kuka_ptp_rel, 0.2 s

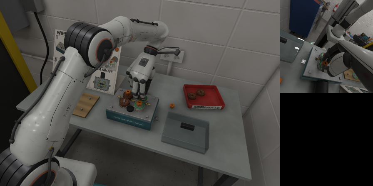R joints 22 43 67 -57 142 124, 532 -226 124, -7 0 -100, -93 36 6, 17, tips 21 45 176, 35 82 177, 8 84 178, -15 61 79, -31 59 72. Torso joints 484. Base. Camera -70 -294 699, 72 10 -68, 18 -98 4

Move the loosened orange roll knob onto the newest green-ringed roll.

PTP_REL {A1 4.77, A2 -0.08, A3 0.13, A4 13.77, A5 -3.34, A6 19.08}
GRIP(1.9)
